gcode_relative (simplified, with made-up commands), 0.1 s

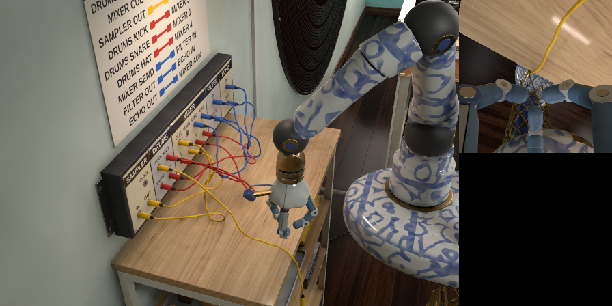R 324 234 93, 0 0 -100, 2 -100 0, 19, tips 0 -18 132, 15 9 132, -15 9 132. Base. Camera 90 1079 896, 33 -76 -56, -93 -37 -5

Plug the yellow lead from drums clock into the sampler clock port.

G91 G1 X3.4 Y-0.6 Z-13.9 A-0.1 B0.0 C0.8 S19.7
